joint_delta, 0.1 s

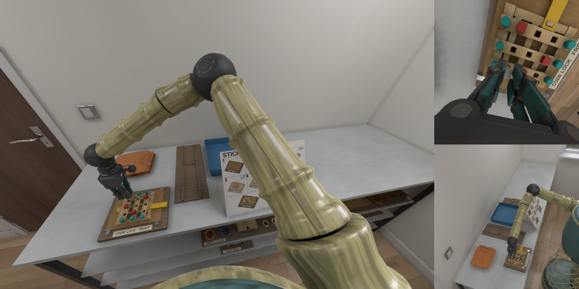R joints 119 -7 57 93 -57 -56 -5, 625 274 933, 0 0 -100, -100 7 0, 14. Torso joints 637. Base. Camera 134 -23 1500, 77 -21 -60, -27 -96 0

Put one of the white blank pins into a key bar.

R498501500499504500501486
